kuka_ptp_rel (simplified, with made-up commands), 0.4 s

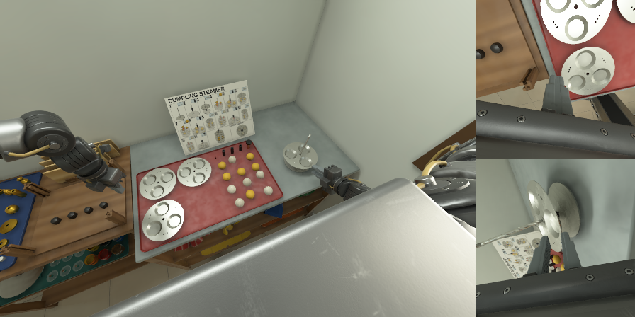R joints 27 75 -115 106 64 -19 -23, 368 -506 85, 88 1 -48, -48 1 -88, 19. L joints 96 33 -116 100 -66 1 -55, 520 266 187, 0 0 -100, -50 -87 0, 0. Torso joints 861. Base. Head -22 54. Camera 117 -28 746, 54 -22 -81, -37 -93 0

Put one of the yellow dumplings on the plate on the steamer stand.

R: PTP_REL {A1 14.46, A2 1.09, A3 0.17, A4 10.73, A5 -26.66, A6 -10.53, A7 -1.30}
L: PTP_REL {A1 0.18, A2 0.07, A3 0.07, A4 0.36, A5 -0.14, A6 -0.02, A7 0.26}
L: GRIP(0.5)
SET_torso({t1 -1.1})
